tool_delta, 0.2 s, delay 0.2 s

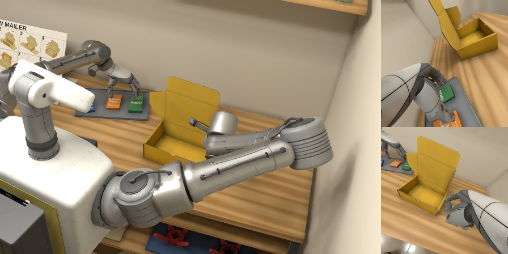R 107 1113 1103, -31 95 -9, 37 21 90, 0, tips 27 85 102, 31 119 131, 5 44 70, -11 41 63. L -206 1215 1526, 0 100 0, -100 0 -3, 77, tips 11 -4 134, 25 -98 135, 7 -98 135, -11 -98 132. Base. Camera 2111, 4 67 74, 100 -6 0

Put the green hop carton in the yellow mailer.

R501503501500500500500t500500501m500499500r500500500 L497500503500501500501t500500500i500500500m500500500r500500500 B557516481
